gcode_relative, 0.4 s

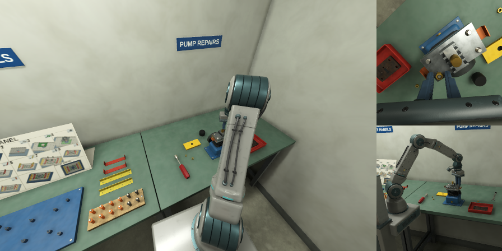R 485 -319 174, 0 -1 -100, 44 90 -1, 21. Base. Head -20 41. Camera 3 121 727, 71 -26 -66, -35 -94 0

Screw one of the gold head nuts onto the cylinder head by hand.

G91 G1 X-0.3 Y0.1 Z0.2 A0.4 B-0.1 C50.5 S21.0
